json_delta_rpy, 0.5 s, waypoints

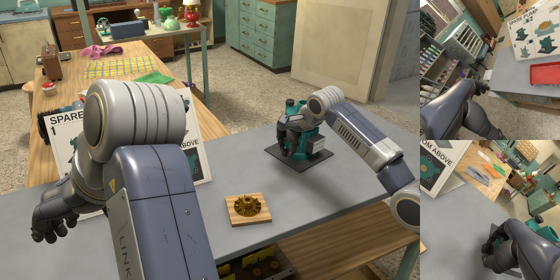R 437 -396 98, 0 0 -100, 80 -61 0, 11, tips 14 28 124, 15 64 125, 6 45 62, -10 42 56, -22 42 51. L 513 240 329, 0 0 -100, -100 -3 0, 96, tips 15 12 123, 21 -106 124, 4 -106 125, -13 -107 122, -28 -104 102. Base. Camera 224 432 667, 42 -73 -53, -88 -47 -4

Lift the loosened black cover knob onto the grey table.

{"right": {"position": {"x": 1.7, "y": 19.4, "z": -75.9}, "rotation": {"roll": 0.0, "pitch": -0.1, "yaw": 0.0}, "grip": 0.00, "thumb": {"thumb_x": 1.1, "thumb_y": 14.0, "thumb_z": -4.0}, "index": {"index_x": 2.3, "index_y": -15.4, "index_z": -4.9}, "middle": {"middle_x": 0.0, "middle_y": 0.1, "middle_z": 0.0}, "ring": {"ring_x": -0.4, "ring_y": -0.5, "ring_z": -0.3}, "little": {"little_x": 0.5, "little_y": -0.4, "little_z": 0.5}}, "left": {"position": {"x": 0.2, "y": -0.2, "z": -0.1}, "rotation": {"roll": 0.0, "pitch": 0.0, "yaw": -0.2}}}
